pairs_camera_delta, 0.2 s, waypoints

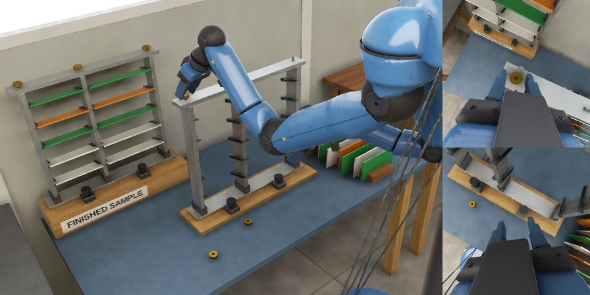R 255 24 1599, -44 59 67, 27 -63 73, 48. L -110 -172 1387, -38 54 76, 64 -44 63, 42. Base. Camera 1074, -7 -85 -52

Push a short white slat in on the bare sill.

R: position x=+18 y=-8 z=+18 rotation rx=-0.7 ry=-1.0 rz=-6.9 | L: position x=+1 y=-12 z=-13 rotation rx=+0.6 ry=-0.1 rz=+0.1 | base forward=+0 left=+0 turn_left=+0.0
